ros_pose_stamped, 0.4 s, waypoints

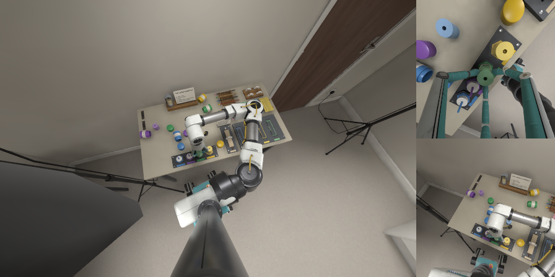R 313 -83 82, -2 1 -100, -100 8 2, 34, tips 0 -23 199, 20 12 199, -20 11 199. Camera 49 -31 1014, 33 -15 -93, -42 -91 0
pose: {position: {x: 0.3125, y: -0.0827, z: 0.0824}, orientation: {x: 0.677, y: -0.736, z: -0.008, w: 0.003}}
gripper: {position: 0.0335}
thumb: {thumb_x: 0.0000, thumb_y: -0.0232, thumb_z: 0.1986}
index: {index_x: 0.0201, index_y: 0.0116, index_z: 0.1988}
middle: {middle_x: -0.0201, middle_y: 0.0112, middle_z: 0.1992}

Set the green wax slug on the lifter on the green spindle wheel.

pose: {position: {x: 0.3123, y: -0.0829, z: 0.0751}, orientation: {x: 0.677, y: -0.736, z: -0.008, w: 0.003}}
gripper: {position: 0.0197}
thumb: {thumb_x: 0.0000, thumb_y: -0.0131, thumb_z: 0.1958}
index: {index_x: 0.0051, index_y: 0.0047, index_z: 0.1938}
middle: {middle_x: -0.0049, middle_y: 0.0015, middle_z: 0.1941}
